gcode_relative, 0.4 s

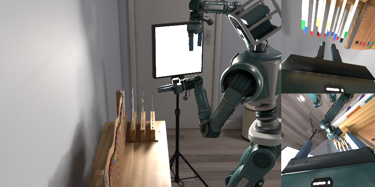R 352 -6 427, 0 0 -100, 0 100 0, 110. L 523 76 185, 86 47 -17, -48 88 0, 21. Base. Camera -302 1728 849, 47 -81 -35, -87 -49 -3

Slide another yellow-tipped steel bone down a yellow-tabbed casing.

T2 G91 G1 X26.4 Y-28.3 Z-50.8
